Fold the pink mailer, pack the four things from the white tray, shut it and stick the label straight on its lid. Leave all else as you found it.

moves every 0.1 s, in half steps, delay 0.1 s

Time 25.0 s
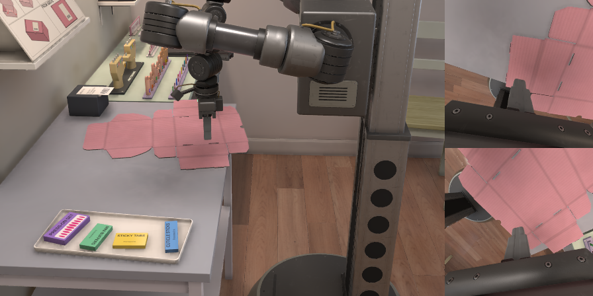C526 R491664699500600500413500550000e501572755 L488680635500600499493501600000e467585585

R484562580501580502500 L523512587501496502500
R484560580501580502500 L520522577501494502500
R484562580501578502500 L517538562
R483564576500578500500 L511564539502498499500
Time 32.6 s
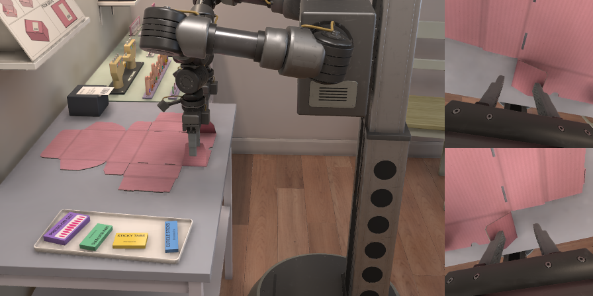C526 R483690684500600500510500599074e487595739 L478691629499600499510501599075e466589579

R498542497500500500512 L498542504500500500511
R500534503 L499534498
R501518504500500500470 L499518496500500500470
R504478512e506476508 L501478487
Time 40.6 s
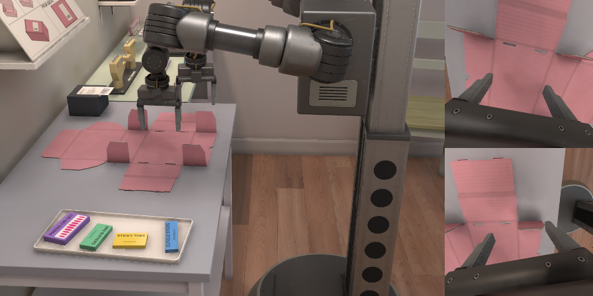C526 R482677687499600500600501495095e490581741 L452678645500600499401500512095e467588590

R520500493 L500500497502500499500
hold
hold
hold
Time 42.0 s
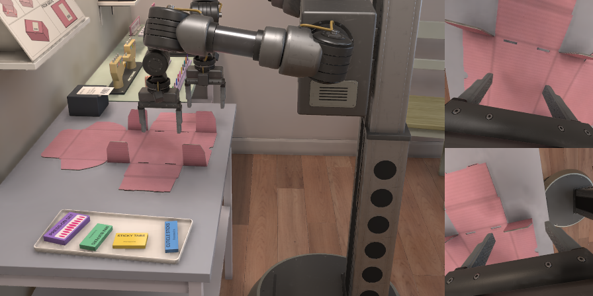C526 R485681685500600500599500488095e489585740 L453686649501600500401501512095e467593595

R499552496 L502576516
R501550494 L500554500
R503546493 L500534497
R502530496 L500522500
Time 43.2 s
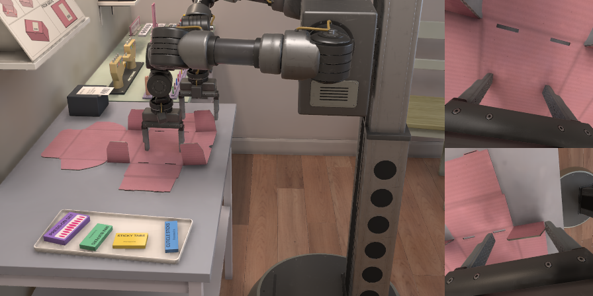C526 R477685685501600500599499488096e487589738 L453699651500600500401500512095e467603598

R441466507
R431476510
R425486509
R427498508
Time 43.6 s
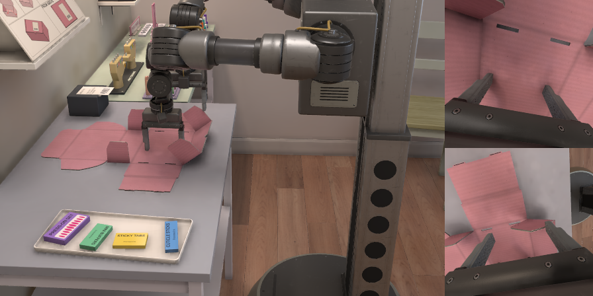C526 R467679687502600500599498488096e488585737 L453699651500600500401500512095e467603598

R431506507
R441514507e493504483
R453510506e495500486
R471484504e500484490
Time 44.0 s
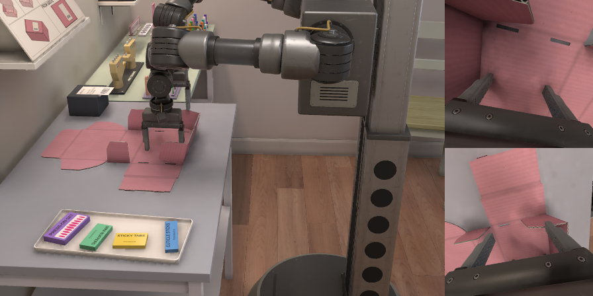C526 R455680688501600500599499488095e486586733 L453699651500600500401500512095e467603598

R489458498 L502520499
R511466480 L497494485e497486485
R524490461 L487468468
R518516446 L456460448
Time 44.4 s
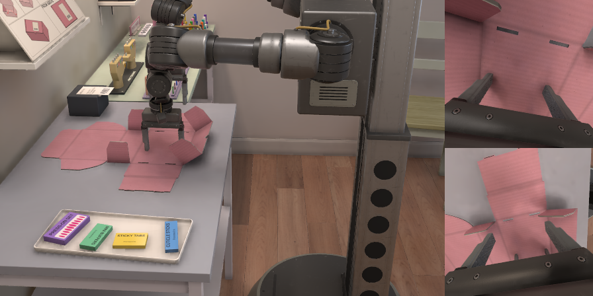C526 R456675684500600500599500488095e486581731 L452696648500600500401500512095e467600595

R503534439 L430474439500500500500
R495552437 L409490452
R490566438 L398498474
R492570447 L398502491
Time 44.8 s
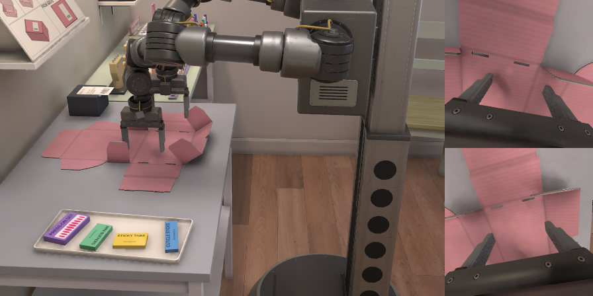C526 R456684671501600500599499488095e482589720 L435693638501600500401501512095e466598592

R495566455 L408502494
R498550470 L442500477
R500536486 L475500459
R500528497 L493500463
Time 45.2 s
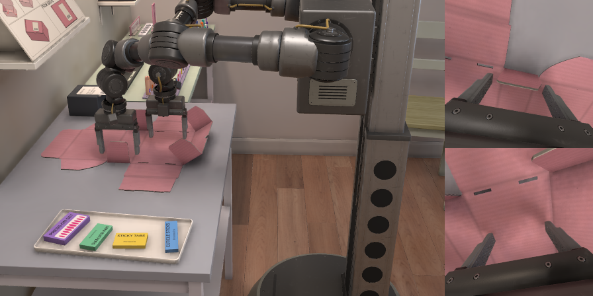C526 R455696664501600500599499488095e480598712 L421693633501600500401501512095e467601598

R500524497
R501522502
R500518503
R500520503
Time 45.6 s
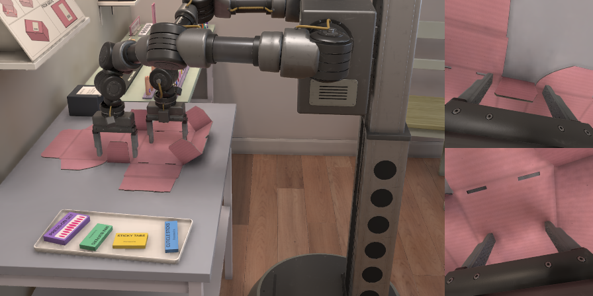C526 R455699664500600500599500488095e480601711 L422692631500600500401500512095e467601596

R500524503
hold
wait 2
L496502501
L493504500
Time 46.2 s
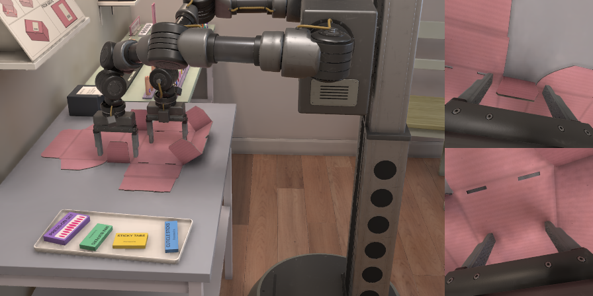C526 R455699664500600500599500488095e480601711 L422693631500600500401500512095e467601596

L491506501
hold
hold
hold
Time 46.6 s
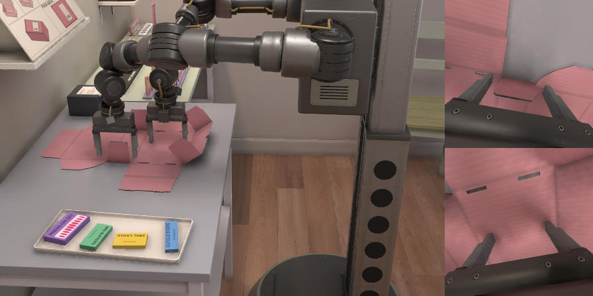C526 R455699664500600500599500488095e480601711 L421693632500600500401500512095e467602597

L509500499
L519498496
L523488494
L519476496e496468471
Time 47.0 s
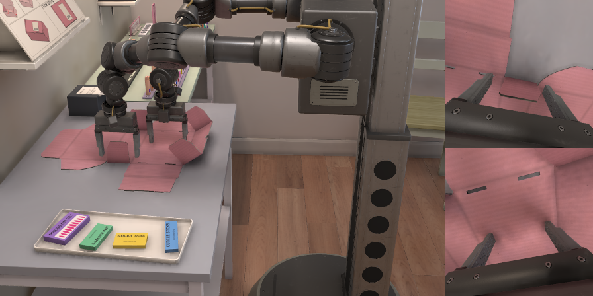C526 R455699664500600500599500488095e480601711 L425692631500600500401500512095e466600592

Re498508497 L520468498
L529466496
L541466495
L553470492499502496500
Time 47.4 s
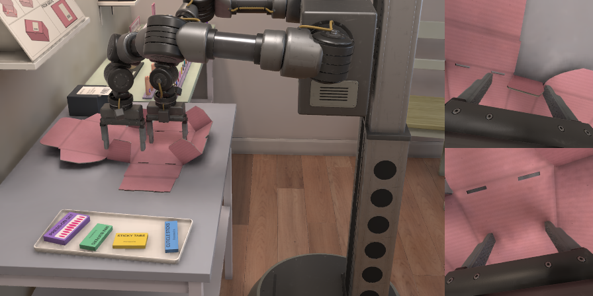C526 R455699664500600500599500488095e480600711 L429684630498600500401498512097e466592585

L562480488499512496500
L567490484499524496500
L564502479498532494500
L558510478498536494500e502488472
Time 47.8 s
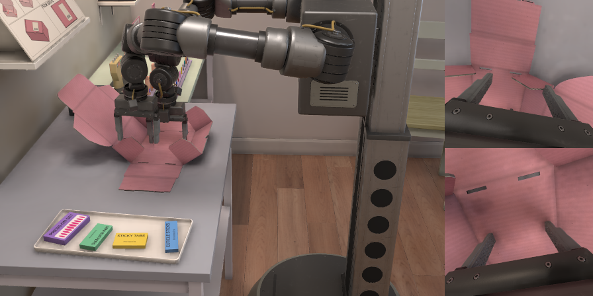C526 R455699664500600500599500488095e480600711 L442679628498600500403498523096e466587575

L548516481498538494500
L537518483498538494500
L521520485499536496500
R501516504 L511522487499530496500
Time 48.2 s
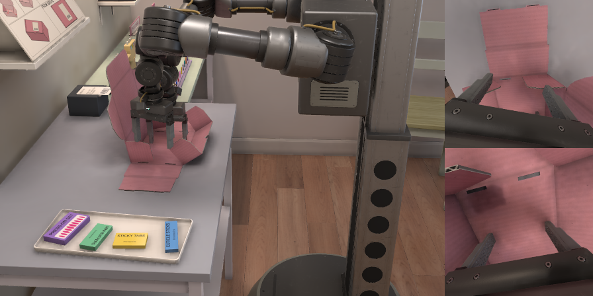C526 R455699664500600500599500488095e480600711 L451681624499600500412499548096e466586570

R502480506 L503526493
R506438513500500500487 L500530497498506497500
R527422525 L502526499498502497500
R554438538 L502526499
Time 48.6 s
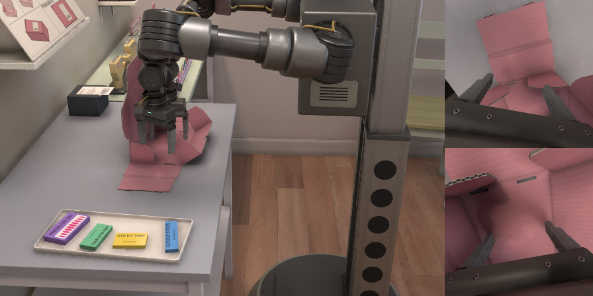C526 R457690665500600500599500488090e481593716 L452683622497600501418497557095e466587569

R574458545e518458566
R581468555
R567480573
R544490582
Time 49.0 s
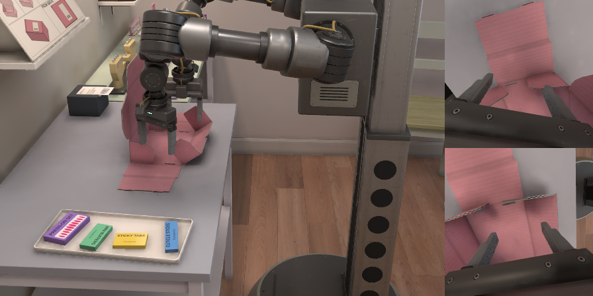C526 R473681675499600500599501488082e486586732 L452683622496600502418496557095e466587568

R519496558
R505500524
hold
hold
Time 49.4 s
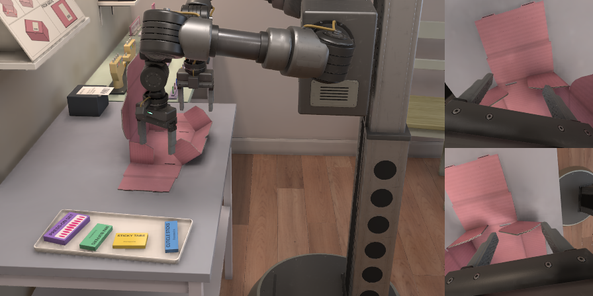C526 R477680685499600500599501488082e488585739 L452683622496600502418496557095e466587568

R496504501
hold
R494504502
R491506501
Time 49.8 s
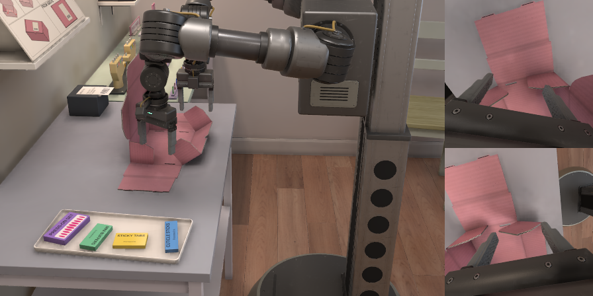C526 R477680685500600500599500488082e488586739 L452683622496600502418496557095e466587568

R492506503
hold
hold
hold
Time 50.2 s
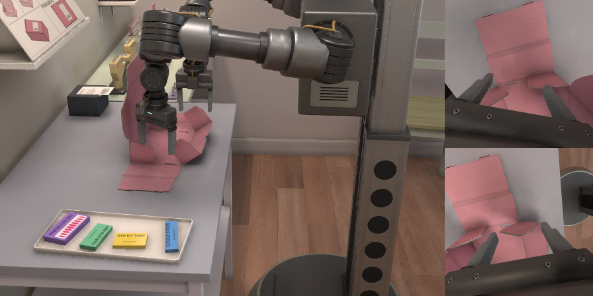C526 R476681686500600500599500488082e488586739 L452683622496600502418496557095e466587568

R486506500
R474508501500500500497
R465502503
R457492506
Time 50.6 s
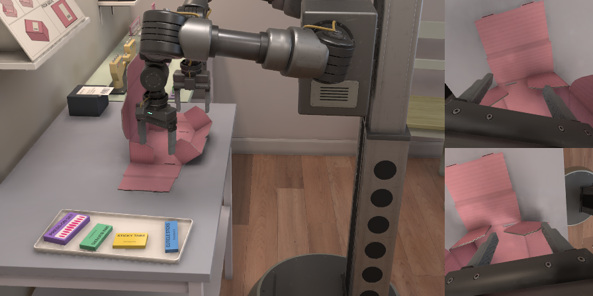C526 R473681686500600500599500488080e488587739 L452683622496600502418496557095e466587568

R449492507
R444496508500502500497
R443504506e494494482
R447512505500500500489e492502479
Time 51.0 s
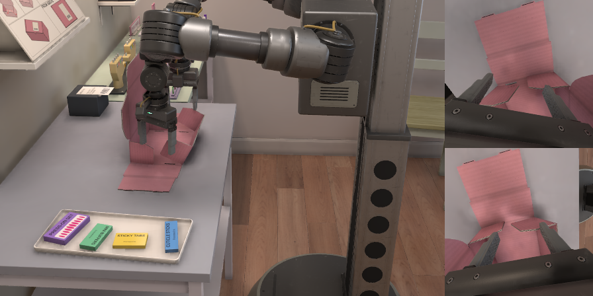C526 R463679687500600500599500487076e487585736 L452683622496600502418496557095e466587568

R458514503
R468516503500500500496
R478516501
R486518500
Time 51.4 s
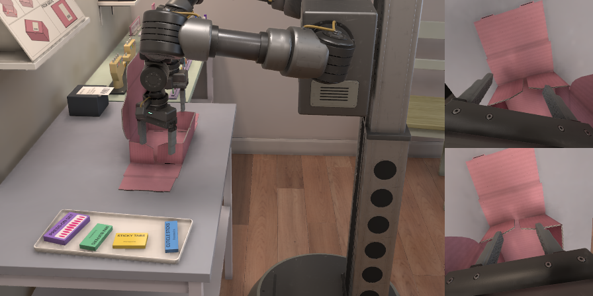C526 R456682687501600500599499488062e486587734 L452683623496600502418496557095e466587568

R491520501
R494524502 L499520498
L491498494
L484476487494504492460
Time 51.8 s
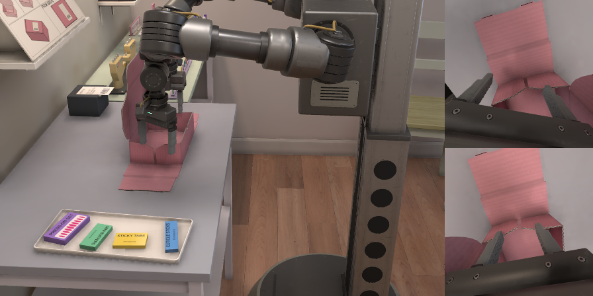C526 R455682687500600500599500488060e486588733 L452682622498600501418497557095e466586568

R498522501 L478464472495520493460
L479466456498538497460e511462470
L479480439499558498460e513466456
L479496429499570498460e513476449
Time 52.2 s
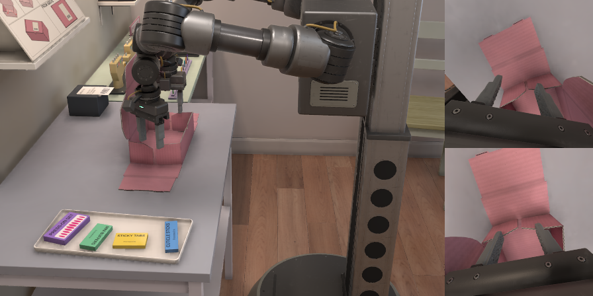C526 R455682687499600500599501488061e486588734 L447676611499600500441500581041e468580563

L478518427499570498460e510494449
L476536429499566498466e506510454
L476558431500560500500
L474572435500556500500e500548458
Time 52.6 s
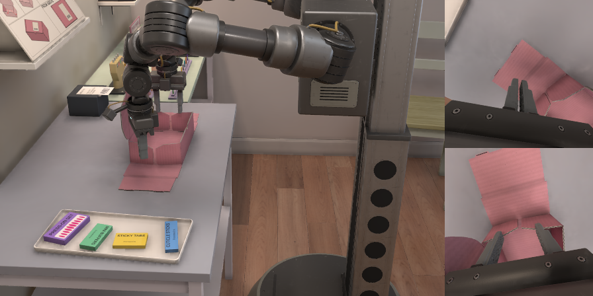C526 R455682687499600500599501487061e486588733 L444682598500600500479500598000e470581553

L473580438500554500500e499560461
L475576441500550500500e501566463
L482548461500532500500e501546474
L492518486
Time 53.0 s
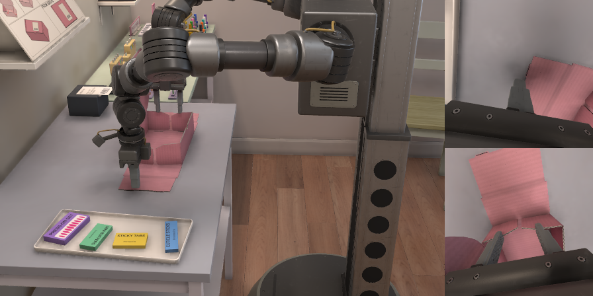C526 R455682687499600500599501487061e486588734 L440696586500600500512500599000e470593545

hold
L498502504
hold
hold
L497518507
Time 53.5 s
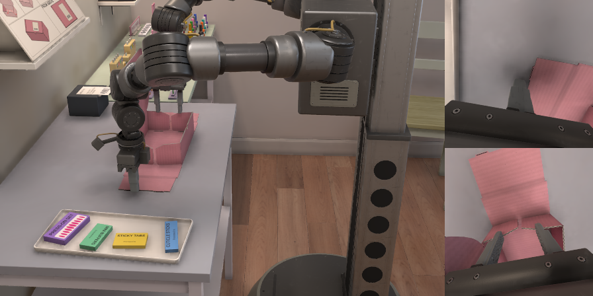C526 R455682687499600500599501487061e486588733 L440696586500600500512500599000e470593545

L501530512500498500500
L500524517
L498510521
L498506518
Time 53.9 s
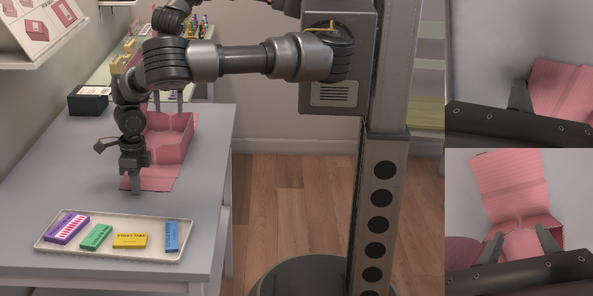C526 R455682687499600500599501487061e486588733 L440699588499600499511501599000e469596547

L498500514502500499500
L498486511509500499500
L498468511518500497500
L497454517529500496500
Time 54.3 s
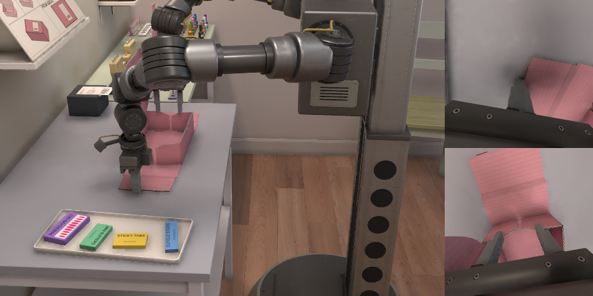C526 R455682687499600500599501487060e486588733 L440697589500600502511498599000e470594544

L497448524537500496500
L498446536543500494500
L501452546548500495500
L501480556550502498500
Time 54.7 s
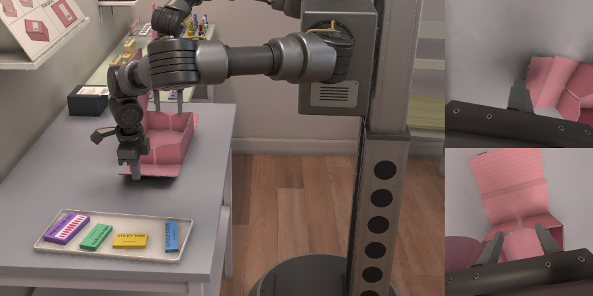C526 R455682687499600500599501487061e486588733 L441686594503596528510472595000e476594531

L500512559548502502500
L500536549538502505500
L499546533523500505500
L499546526513500508500e503534498
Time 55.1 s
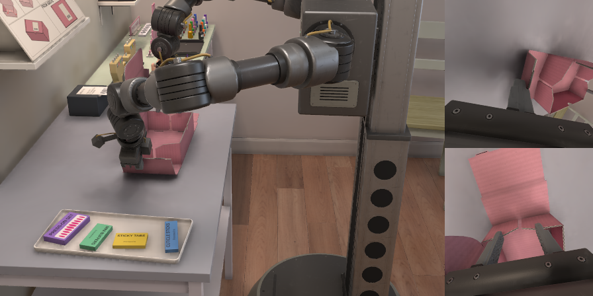C526 R455682687499600500599501487060e486588734 L442689603501584554512446583000e480605524

L497540524505500511500e498526504
L497506527503500518500
L499472533503502522500
L497450541503502528500
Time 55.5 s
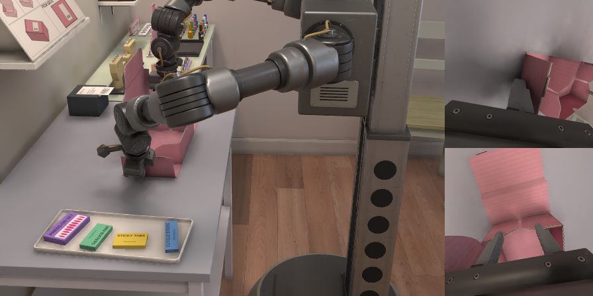C526 R455682687499600500599501487060e486588734 L442693608492581558518444581000e480607523

L496448550500500532510
L495458555499498533500
L496470557499498530536
L493484549500500524500
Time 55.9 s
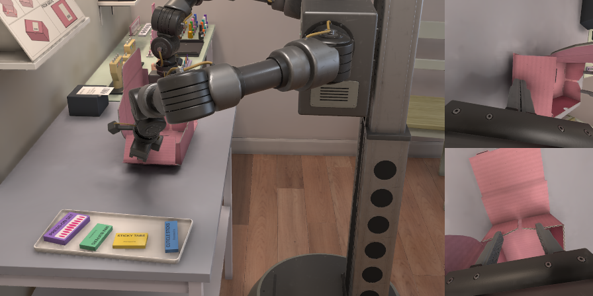C526 R455682687499600500599501487061e486588733 L442683617474578557530450581014e479605524

L492498537498500518533
L492504523496498512500
L491502511496498505500
L491502504
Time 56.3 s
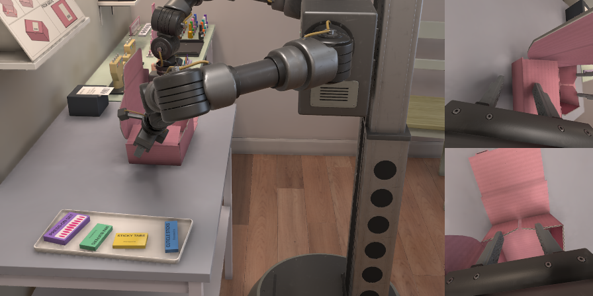C526 R455682687499600500599501487060e486588733 L441681623464574557535454582055e478606527

hold
hold
hold
L507514527487494502500e472482550
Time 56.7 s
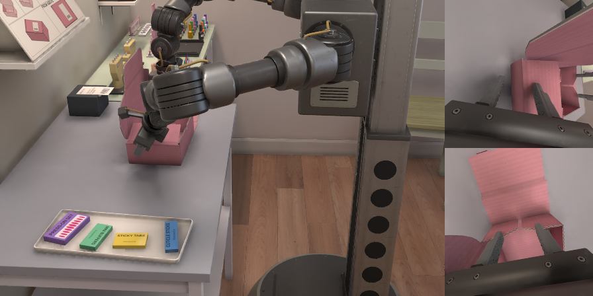C526 R455682687499600500599501487060e486588733 L441681624464574556535455582055e477606528

L517520552472488505500
L514518561459482505500
L502510555452476505500
L489508533449472507500
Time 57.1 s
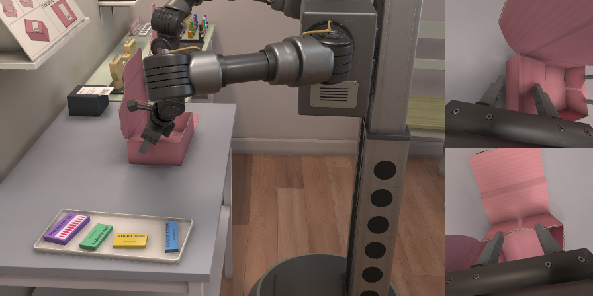C526 R455682687499600500599501487060e486588733 L443683633457582537527473592055e467597556

L486512515449470507500
L484520499456474507500
L487526492465480506495
L490534485478488503500
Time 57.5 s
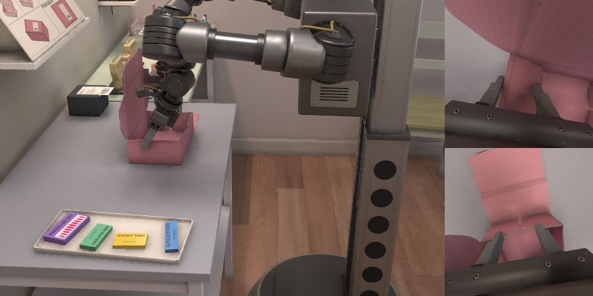C526 R455682687499600500599501487060e486588733 L442686636450587501509505599055e466593588

L494536485490494503489
L497530485497498500500
L500518486501502494490
L502512486506504491484
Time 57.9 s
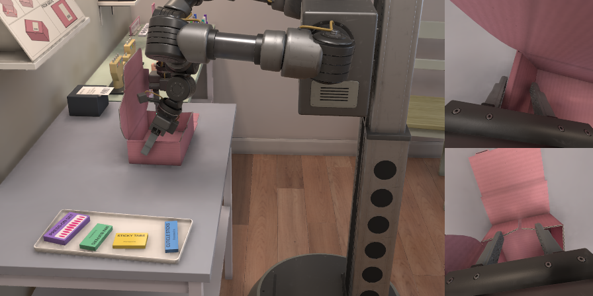C526 R455682687499600500599501487060e486588733 L442691632450586493506511599035e466596589

L505516494509506489490
L508522494509506489492
L511528492508506487490
L510532490505504489490
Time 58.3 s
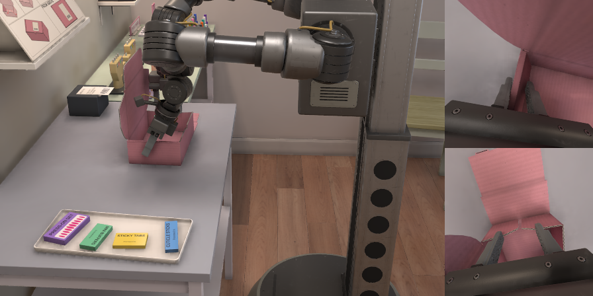C526 R455682687499600500599501487060e486588733 L442691632454589502511503599024e465597579

L509534489500502490490e499512488
L509534489496502491490
L510536490494502492490
L509536491493502490490
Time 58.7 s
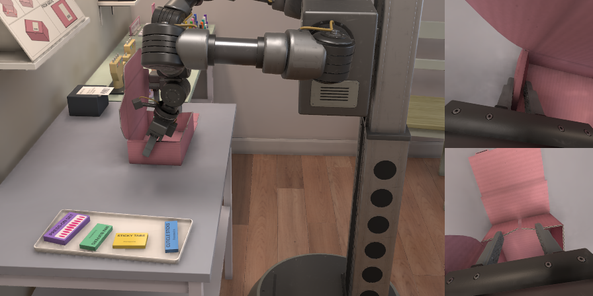C526 R455682687499600499599501488060e486588733 L442691632456590507512498599019e465596576

L509536491491502491491
hold
hold
L509540491
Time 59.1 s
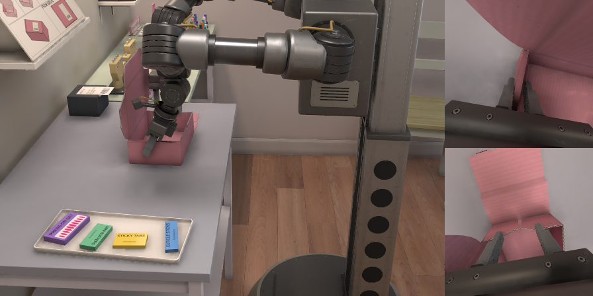C526 R455682687499600499599501488060e486588733 L442691631456590507512498599018e465596576

L510548490
L510556490
L510564490
L510572490
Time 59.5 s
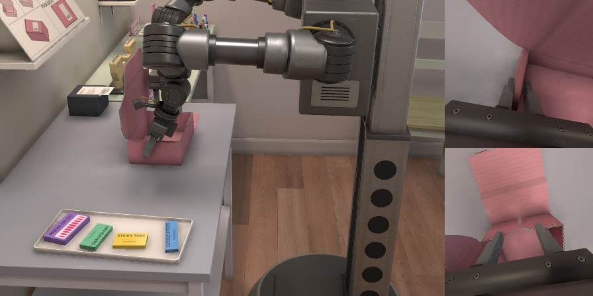C526 R455682687499600499599501487061e486588733 L442691632455589507512498599019e465597576

R493506500499500498500 L493506500499500498500
hold
R494508499500500500500 L486492505503500500495
L500500503
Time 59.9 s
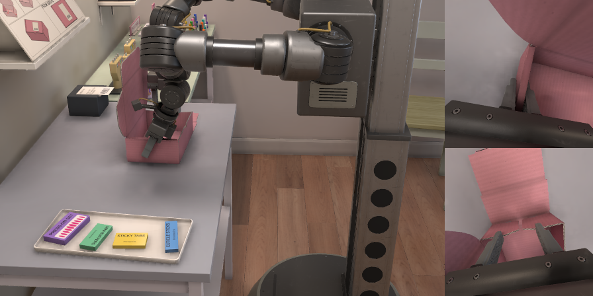C526 R454682687499600499599500487061e486588734 L441693631455589507511498599012e465597576

hold
hold
L500500503502500499510
hold
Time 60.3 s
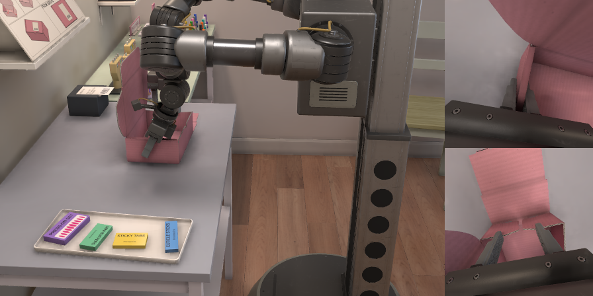C526 R454682687499600499599501487062e486587733 L442692631455589506512499599010e465597576

hold
hold
L502502499
L506508498498502494500
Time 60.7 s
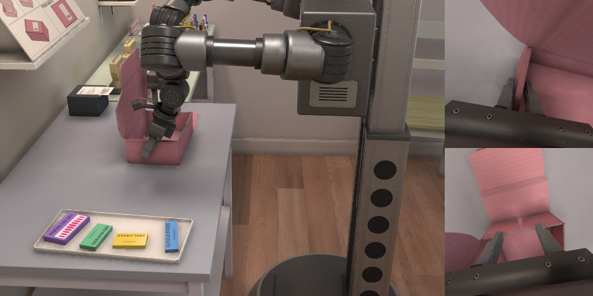C526 R454682687499600499599501487062e486588733 L442692632456589507512498599020e465597576

L509512499496504491500
L504512499
L502512499
L500508500
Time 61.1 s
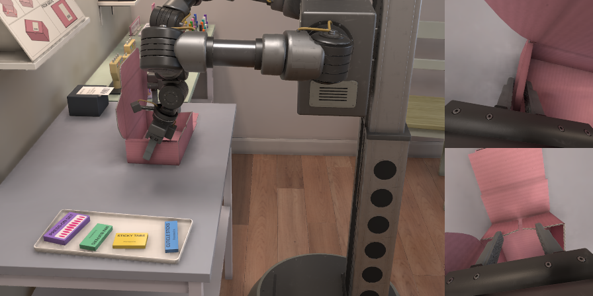C526 R454682687499600499599501487062e486588733 L443694631460591506513499599020e465598576

hold
L498500501500500500480
hold
hold
L500502500
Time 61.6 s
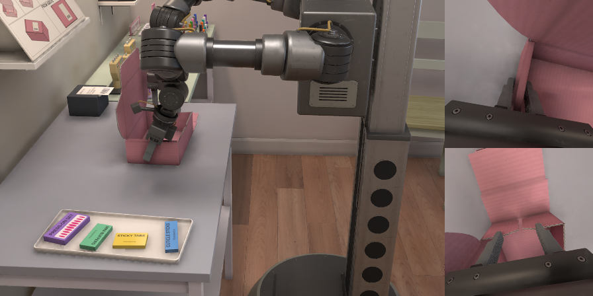C526 R454682687499600499599501487061e486587733 L443694631460591506513500599009e465598576

hold
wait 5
L501502502502500499508
hold
hold
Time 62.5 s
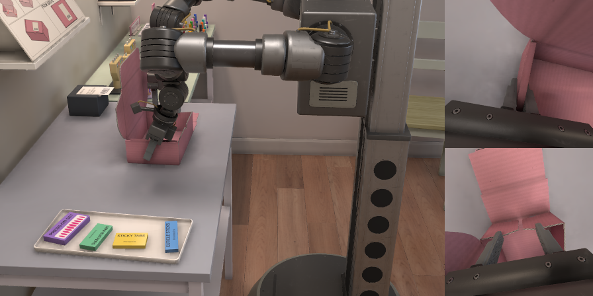C526 R454682687499600499599501487061e486588733 L443694631459591505513500599009e465598576

hold
hold
L500508503
L500514503
L501520502
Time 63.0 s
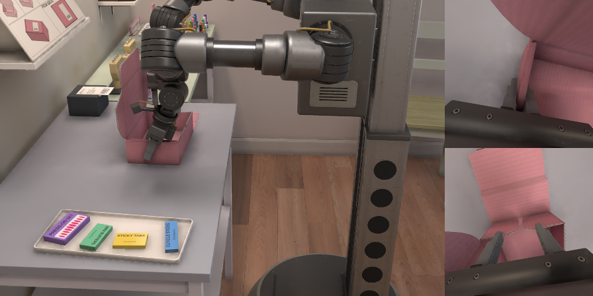C526 R454682687499600499599501487062e486588733 L443695631459591505513500599010e465599576

R501508502 L501526502
L501530502
L500530503
L500528503
